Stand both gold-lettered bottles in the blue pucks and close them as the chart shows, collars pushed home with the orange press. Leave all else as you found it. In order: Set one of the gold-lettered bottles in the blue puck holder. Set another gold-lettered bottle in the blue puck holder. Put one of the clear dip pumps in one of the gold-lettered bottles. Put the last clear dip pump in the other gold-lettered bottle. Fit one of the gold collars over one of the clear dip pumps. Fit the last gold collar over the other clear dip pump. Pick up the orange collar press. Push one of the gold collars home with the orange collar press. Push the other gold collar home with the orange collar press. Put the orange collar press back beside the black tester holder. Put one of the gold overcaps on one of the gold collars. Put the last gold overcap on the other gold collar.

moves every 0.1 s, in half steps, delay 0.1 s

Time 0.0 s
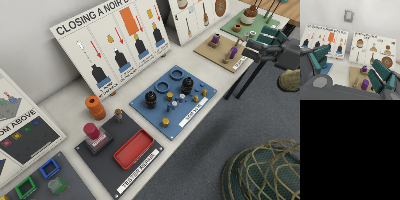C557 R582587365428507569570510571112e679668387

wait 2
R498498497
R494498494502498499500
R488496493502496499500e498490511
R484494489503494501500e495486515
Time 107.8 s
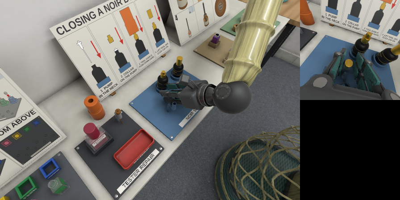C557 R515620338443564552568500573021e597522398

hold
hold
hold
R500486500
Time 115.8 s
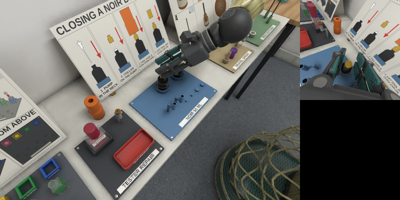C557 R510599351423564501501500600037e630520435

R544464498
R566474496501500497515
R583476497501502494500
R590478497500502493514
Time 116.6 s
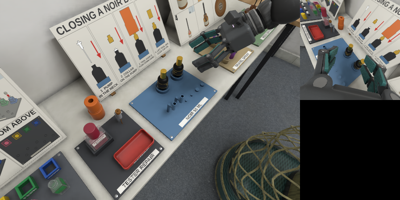C557 R539587350426567502504500600079e651508439

R527496497501500497500
R513498499501500497500
R504498500
hold
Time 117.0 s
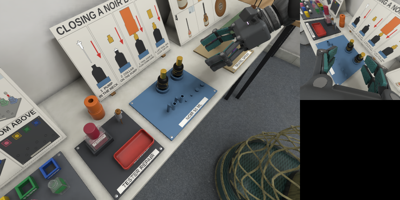C557 R544586350427568503504500600079e653506440

hold
hold
hold
hold
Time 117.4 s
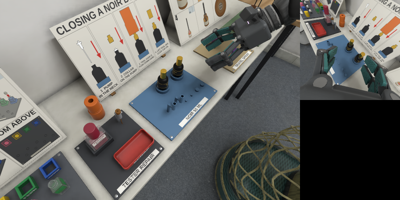C557 R544586350427569503504500600079e653506440

hold
hold
hold
hold
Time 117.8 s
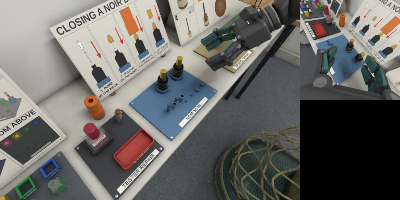C557 R544586350427569503504500600079e653506440

hold
hold
hold
hold
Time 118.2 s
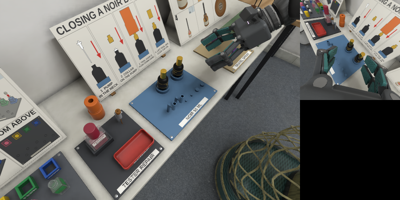C557 R544586350427569503504500600079e653506440

hold
hold
hold
hold
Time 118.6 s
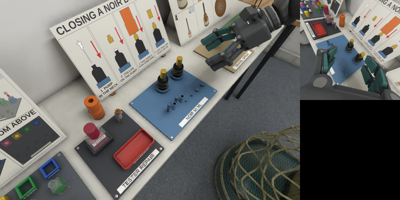C557 R544586350427569503504500600079e653506440

done
